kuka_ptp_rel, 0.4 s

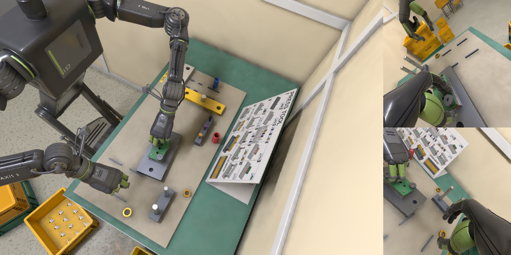R joints 107 77 -112 124 66 -53 41, 441 -286 166, -1 0 -100, 97 25 -1, 37, tips 15 20 125, 24 73 126, 6 72 125, -10 40 66, -21 39 60. L joints 83 22 -98 89 99 -45 -25, 462 -42 87, 0 1 -100, -8 100 1, 37, tips 15 -21 124, 24 -73 125, 7 -73 125, -10 -40 66, -21 -39 59. Torso joints 471. Base. Camera 719 -380 972, -16 44 -88, 89 46 7

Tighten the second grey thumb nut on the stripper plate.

R: PTP_REL {A1 0.62, A2 0.04, A3 0.39, A4 0.02, A5 0.93, A6 -0.67, A7 -0.45}
L: PTP_REL {A1 3.13, A2 0.89, A3 -4.01, A4 11.45, A5 -33.32, A6 -0.28, A7 55.96}
L: GRIP(37.6)
SET_torso({t1 -5.2})
